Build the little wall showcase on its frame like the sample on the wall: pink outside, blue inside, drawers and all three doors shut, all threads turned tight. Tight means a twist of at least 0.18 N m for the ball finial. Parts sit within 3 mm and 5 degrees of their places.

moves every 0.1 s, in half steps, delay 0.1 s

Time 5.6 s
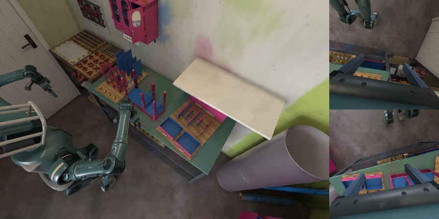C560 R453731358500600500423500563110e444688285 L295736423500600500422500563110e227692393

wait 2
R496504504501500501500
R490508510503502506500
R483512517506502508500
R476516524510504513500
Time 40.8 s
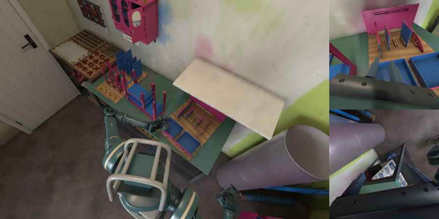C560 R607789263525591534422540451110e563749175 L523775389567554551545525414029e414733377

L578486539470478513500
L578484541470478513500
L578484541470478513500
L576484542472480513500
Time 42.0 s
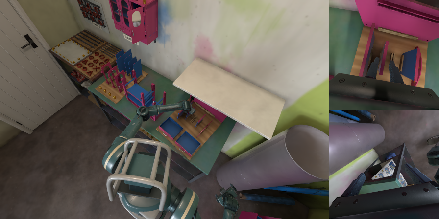C560 R607789263525591534422540451110e563749175 L562774411535586536570501429029e469727375

hold
hold
hold
L505512505
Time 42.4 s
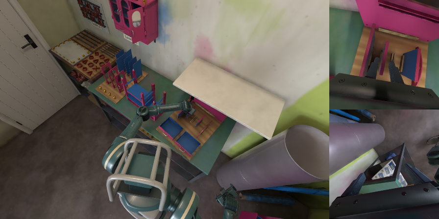C560 R607789263525591535422540451110e563749175 L562774411536586536570501429029e469727375

L510524510
L513532514
L513534514500500502500
L512530512
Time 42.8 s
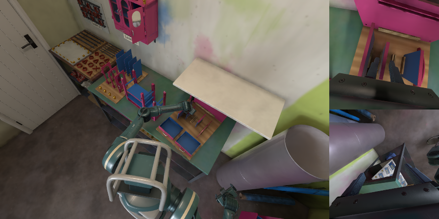C560 R607789263525591534422540451110e563749175 L564779412535586536570501429029e472729373

L510522508
L505512505
hold
hold
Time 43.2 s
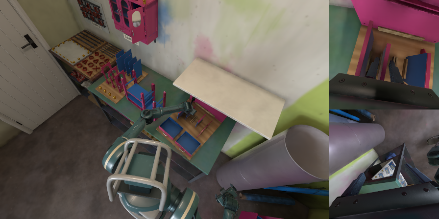C560 R607789263525591534422540451110e563749175 L566784415535587536570501429029e475731371

L500500498500500500471
L500500500
hold
hold
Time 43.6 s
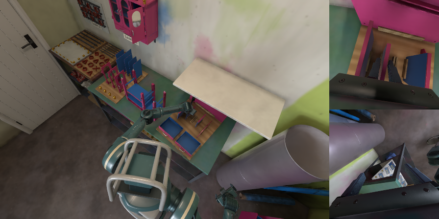C560 R607789263525591535422540451110e563749175 L566784414535586536570502429017e475731371

hold
hold
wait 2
L500476500
L498452498502502498500
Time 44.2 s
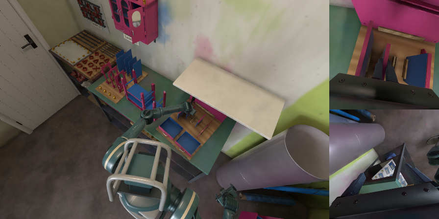C560 R607789263525591535422540451110e563749175 L566784415535587536570502429010e475731371

L486444488509506494500
L470454477519512491500
L458470467524516488500e411492538
L452482460528518485500
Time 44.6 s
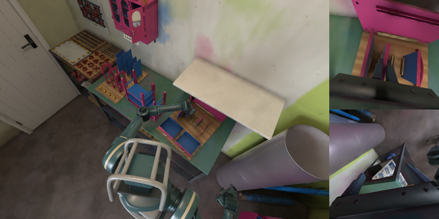C560 R607789263525591535422540451110e563750175 L562773411541581542566505425010e462727378

L452486456528520485500
L451488454528520485500
L451486454528520485500
L451486454530520485500
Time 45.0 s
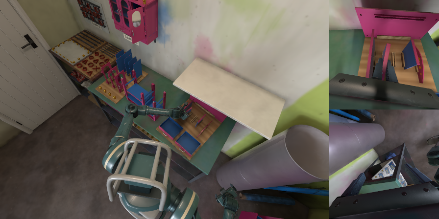C560 R607789263525591535422540451110e563750175 L552770403555568550557513419010e447728381

L451486454530520485500
L451486454530520485500
L451486454530520485500
L451486454530520485500
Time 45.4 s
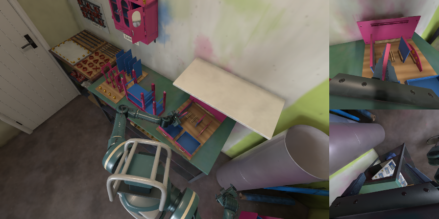C560 R607789263525591535422540451110e563750175 L540767391571546553546527415010e427733380

L449486454530520485500
L447486454530520485500
L444490457530522487500
L440496460531522491500
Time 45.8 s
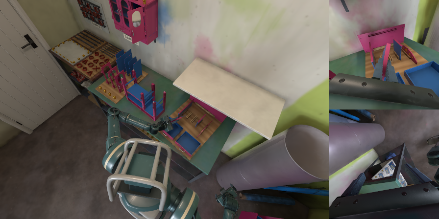C560 R607789263525591535422540451110e563750175 L530764383581529550538539416010e414736377

L435502465530524497500
L429510468531524501500
L425518475530524507500
L421524479528524511500
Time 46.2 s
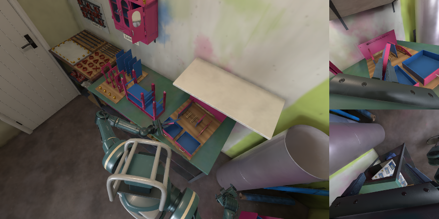C560 R607789263525591535422540451110e563750175 L516765374590516540525556421010e396735369

L420528485529524513500
L421532489529522515500
L421532491527522518500
L423532491527522518500
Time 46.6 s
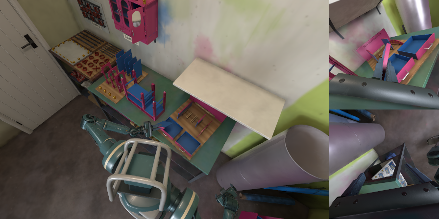C560 R607789263525591535422540451110e563750175 L499771371594518528506573432010e380725357

L424530493527522516500
L424528493529520515500
L426522497531518515500
L429514502533516515500
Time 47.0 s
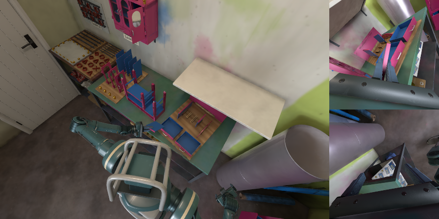C560 R607789263525591535422540451110e563750175 L481778370595526518486585449010e373715348

L437504511535510512500
L444496518538506508500
L451486523539502505500e486478468
L458480528539500505500e486482466
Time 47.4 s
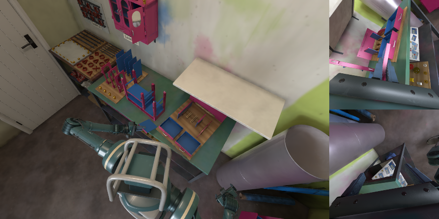C560 R607789263525591535422540451110e563750175 L467780372594530517475593473010e369707342

L461476531539496503500
L463474531537496502500
L465472531537496502500
L467472532539496501500
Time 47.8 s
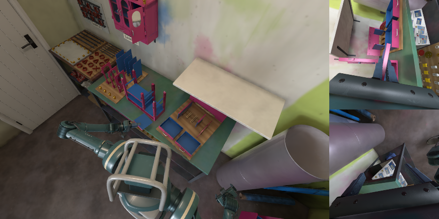C560 R607789263525591534422540451110e563750175 L458775378593526527473596500010e367703335

L479476540535496502500
L496482547527498501500
L514488546514498502500
L525496536
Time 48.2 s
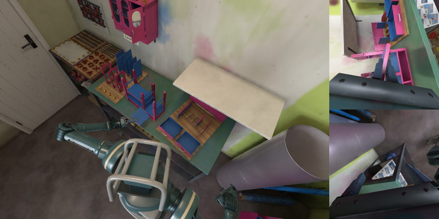C560 R607789263525591535422540451110e563750175 L454770386592520535471593523010e366704332

L518498521502500500500
hold
hold
hold
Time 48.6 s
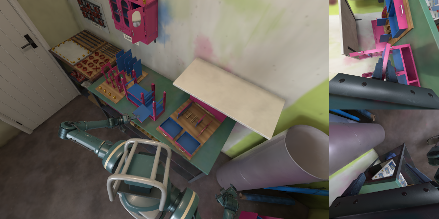C560 R607789263525591535422540451110e563750175 L457769392591520535470592526010e367706336

hold
L510500508500500498500
L517500517
L525500526500500498500
L531500537
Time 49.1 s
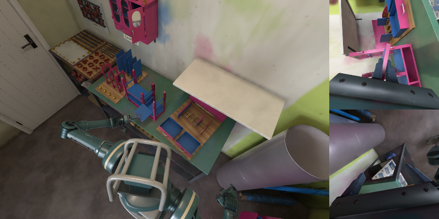C560 R607789263525591535422540451110e563750175 L459769393592519535471592526010e367708337

L543500547
L551500558
L554500564
L551498562
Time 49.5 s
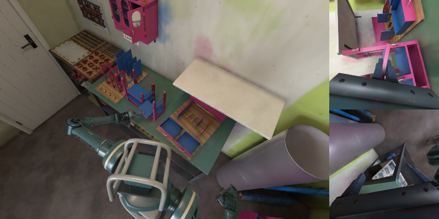C560 R607789263525591534422540451110e563750175 L468769403592518535472593525010e371714346

L546498553
L536500542
L526500530500498498500
L518502519497500494500
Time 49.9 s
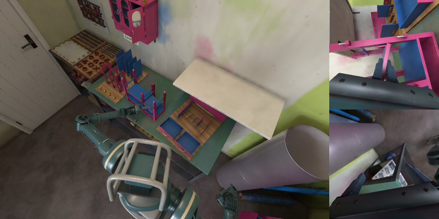C560 R607789263525591534422540451110e563750175 L479770416592518535472593525010e378722355

L508506511492500489500
L501512504485500484500
L500514500482500479500
L500512500482500479500
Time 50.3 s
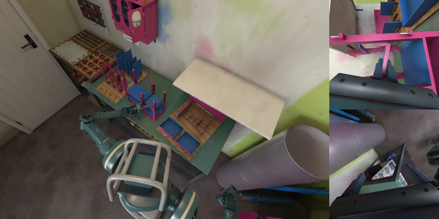C560 R607789263525591534422540451110e563750175 L480771418593514534478596519010e380724357

L502514500482500479500
L502514500484500480500
L500512500487500484500e512510510
L498508500490500488500e510504508
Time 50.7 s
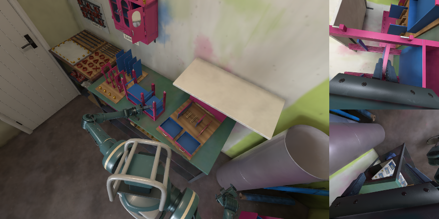C560 R607789263525591534422540451110e563750175 L481774418594502533496600505010e383728360

L500504500493500493500
hold
hold
hold
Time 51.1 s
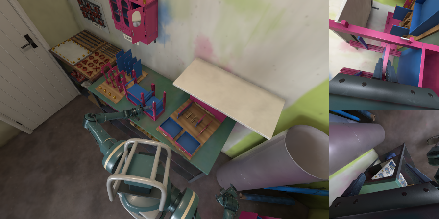C560 R607789263525591535422540451110e563750175 L481775418594500533500600501010e384728361

hold
L500502500500500500516
hold
hold
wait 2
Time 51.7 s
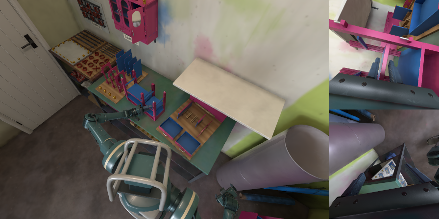C560 R607789263525591534422540451110e563750175 L481775418594500533500600502026e384728361

hold
L487500496
L467500487
L455502473496496499503
L460504458489490498500
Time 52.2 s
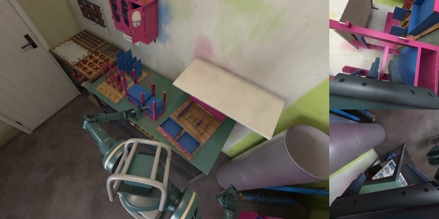C560 R607789263525591534422540451110e563750175 L476775416594500534500600501026e383727359

L481506447481484495500
L508510442477478494500
L527514443474476492500
L530514442472476493500
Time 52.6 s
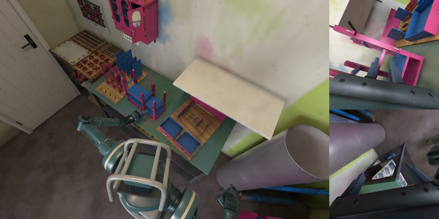C560 R607789263525591535422540451110e563750175 L474777404589502546505599487029e377723354

L535512445470476493500
L540512450471476495500
L548510461473476495500
L555508468471476495500
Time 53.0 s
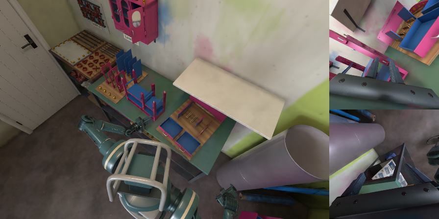C560 R607789263525591534422540451110e563750175 L484779392578510561515593466029e381728357

L565506479469476495500
L575506487469478497500e569550545
L586506495469478497500e586550552
L594504502467478500500
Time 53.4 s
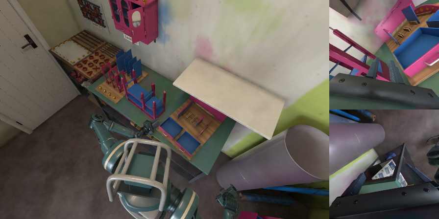C560 R607789263525591534422540451110e563750175 L500780388568522570525583449029e395739367

L596502506467480500500
L599498507467480498500
L599498507467480498500
L596496506465480498500
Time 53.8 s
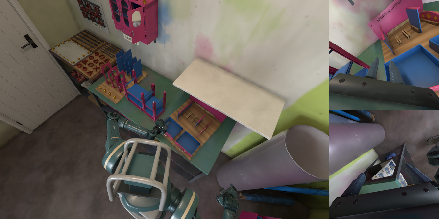C560 R607789263525591534422540451110e563750175 L519780390559537572533570437029e413745373

L590494503465480498500
L585492501467482498500
L585490501467482498500
L581488500467482498500
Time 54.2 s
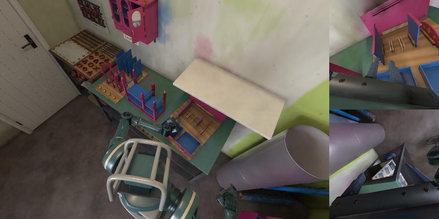C560 R607789263525591534422540451110e563750175 L541778391548556568545550427029e442748376

L577486497467484498500
L574482495467484496500
L572480496465482496500
L572480496465482496500
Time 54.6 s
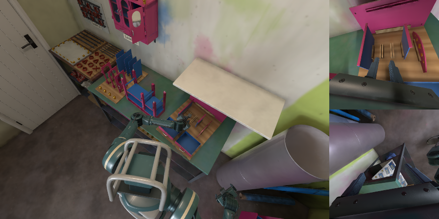C560 R607789263525591534422540451110e563750175 L555775390542569559555533423029e457747374

L574480495467484496500
L572482496467484496500
L573484498469484497500
L573494499471486497500
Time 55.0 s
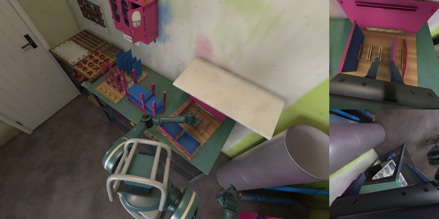C560 R607789263525591534422540451110e563750175 L571771389537582545565511425029e475742368

L560510504477488496500
L537526512489494498500
L517528515
L504516510
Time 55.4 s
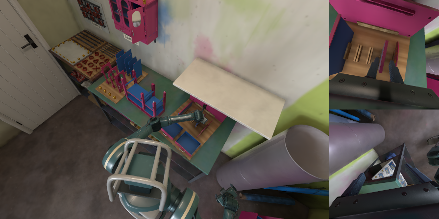C560 R607789263525591534422540451110e563750175 L582774390535587536570501429029e488737360

hold
L498500502
hold
hold
hold
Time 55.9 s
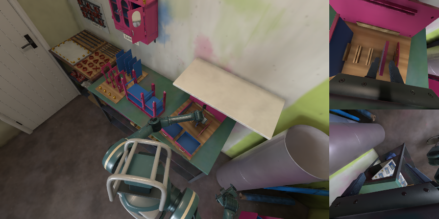C560 R607789263525591535422540451110e563750175 L582775391535586536570501429029e489737359

L508518509
L515536518
L517542517
L517536513
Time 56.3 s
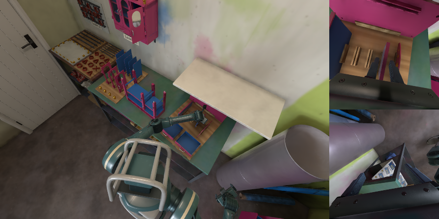C560 R607789263525591534422540451110e563750175 L584780393535586536570501429029e491737357

L510522508
hold
hold
L498500500500500500471
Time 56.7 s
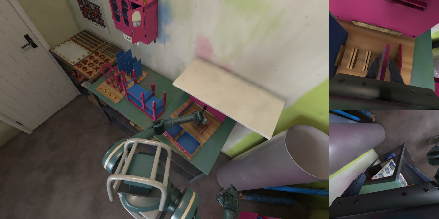C560 R607789263525591534422540451110e563750175 L586783395536586536570501429029e494737354

hold
hold
hold
hold
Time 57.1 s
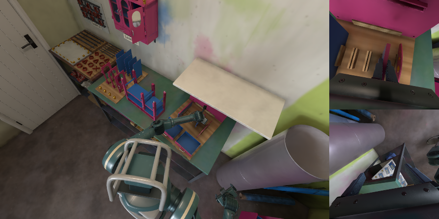C560 R607789263525591535422540451110e563750175 L586784395535586536570501429010e494737354

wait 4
L502500500
hold
L502500500
hold
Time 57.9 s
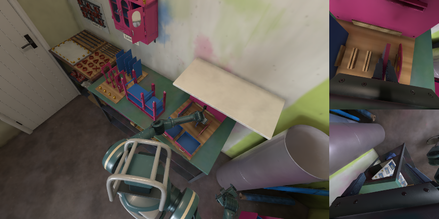C560 R607789263525591535422540451110e563750175 L586784395535586536570501429010e494737354

hold
L502476500
L498454500500502500500
L481448497508506501500
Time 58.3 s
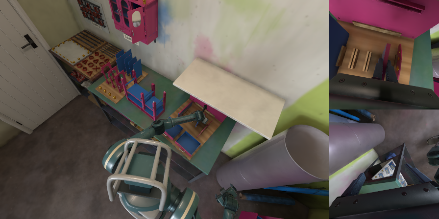C560 R607789263525591534422540451110e563750175 L586779395535586536570502428010e494735355

L460458493518512499500
L444468492524518500500
L435474489526522499500
L432476485528524499500
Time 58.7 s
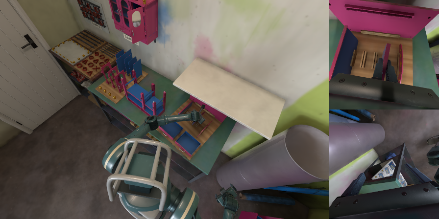C560 R607789263525591535422540451110e563750175 L577772393540580544562511423010e483739363

L431476486531522501500
L431476486531522501500
L430476484530524499500
L432478483530524499500
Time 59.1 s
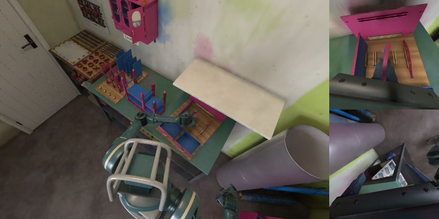C560 R607789263525591535422540451110e563750175 L560766389550568554547531417010e460743374

L432482481530524499500
L434486481530524499500
L433490479530524499500
L437494476528524497500
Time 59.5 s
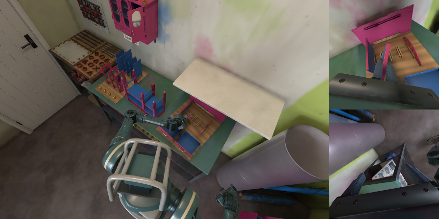C560 R607789263525591535422540451110e563750175 L548763386559556558534547419010e447743378

L437500474528524495500
L438506472528526495500
L438510470527526493500
L438514468527526493500
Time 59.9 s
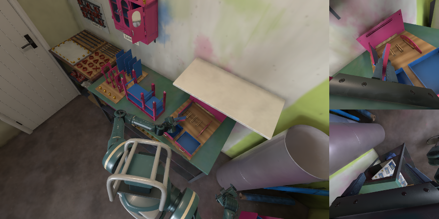C560 R607789263525591535422540451110e563750175 L534763380572542555521562425010e427743377

L437514466527526493500
L439514466527524493500
L439514466527524493500
L434510469530524495500
